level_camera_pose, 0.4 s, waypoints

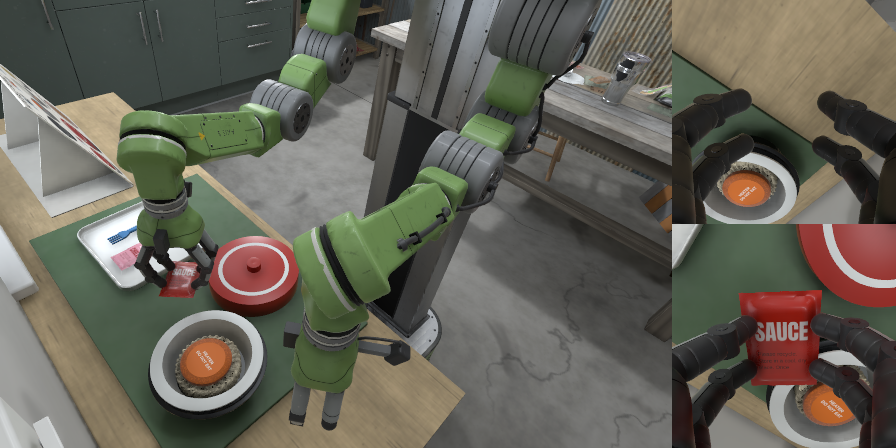R -204 560 452, 0 100 -1, 100 0 0, 36, tips 18 -25 146, 18 26 146, -18 27 146, -18 -29 147. L 33 522 243, 0 100 1, -15 1 -99, 44, tips 18 30 147, 18 -30 147, -18 -30 146, -18 30 146. Base. Camera 691, 7 68 73, 99 -11 0
R449640363500600499600500500036t500500500i500500500m500500500r500500500 L508630311500600501485501401044t500500500i500500500m500500500r500500500 B500500500

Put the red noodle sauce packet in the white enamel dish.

R434645391500600500591500458021t500505499i500491498m500491498r500512497 Lr500501500
